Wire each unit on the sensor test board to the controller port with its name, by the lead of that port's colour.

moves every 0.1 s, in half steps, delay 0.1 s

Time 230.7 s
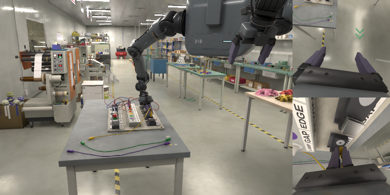C514 R508627638533585458578500563013e484510618 L585515444498587550600500504094e663442417

R502514500
R502512500
R498512498
R498512498
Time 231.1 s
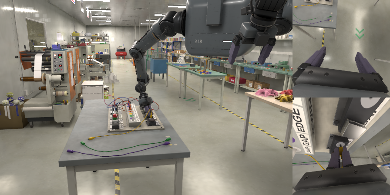C514 R508630638535584457578500563013e487513619 L586515444498587550600500504094e663442417

R497512496500500502500
R499512492
R501514492
R500518490
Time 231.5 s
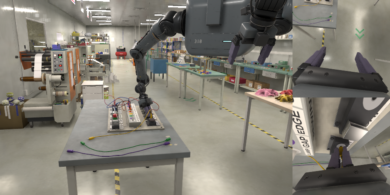C514 R508631638535583457578500563013e487513619 L585515445498587550600500504094e663442417

R500522490496502501500
R501522492494502499500
R500522490497502507500
R500522488502502514500
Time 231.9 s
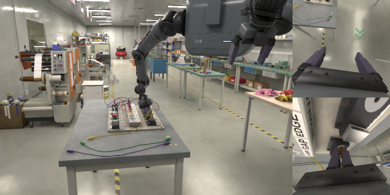C514 R508632638536582455578500563013e492516620 L585516445498587550600500504094e663442417

R498526484508502513500e475502482
R497530482513502508500e466500477
R497530482507502503500e488508488
R498526486498502500500e516516499
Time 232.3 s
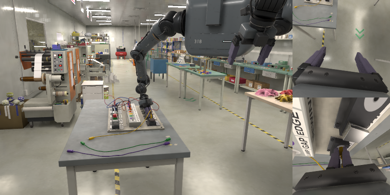C514 R508633638533585459578500563013e487515618 L585516445498587550600500504094e663442417

R499512492500500502500e504506499
R502498498505500503500e485490494
R500494500
R500494500
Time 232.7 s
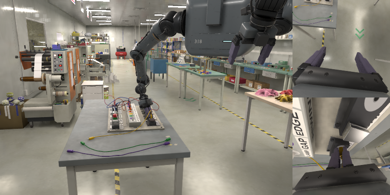C514 R508633638533585459578500563013e486514618 L586515444498587550600500504094e663443417

hold
hold
R500498500500500498511
R500500500
hold
